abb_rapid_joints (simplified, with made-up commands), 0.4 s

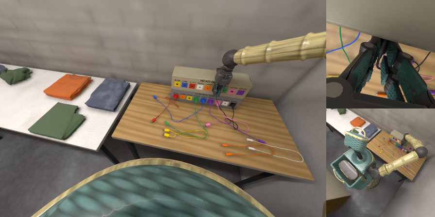R joints 123 26 42 95 -60 -59 44, 797 -141 180, 1 0 -100, 7 -100 0, 12. Torso joints 676. Base. Camera 125 22 701, 62 19 -76, 30 -96 0
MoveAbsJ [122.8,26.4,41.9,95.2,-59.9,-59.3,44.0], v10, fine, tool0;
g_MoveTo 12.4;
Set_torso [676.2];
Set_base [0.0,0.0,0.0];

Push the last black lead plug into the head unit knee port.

MoveAbsJ [122.1,25.8,42.1,93.3,-59.3,-59.7,42.9], v20, fine, tool0;
g_MoveTo 0.0;
